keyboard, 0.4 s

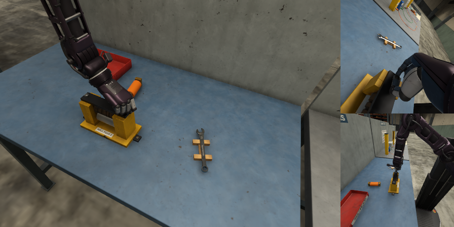R -119 449 428, 1 100 0, 89 0 -46, 3, tips 15 27 90, 15 49 91, 5 38 53, -8 34 48, -18 35 43. Base. Camera 573, 4 72 69, 100 -5 0

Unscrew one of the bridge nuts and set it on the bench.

> a1 f1 e23 z5 thumb 0 -8 2 index 0 7 2 middle 0 -1 0 ring 0 -1 0
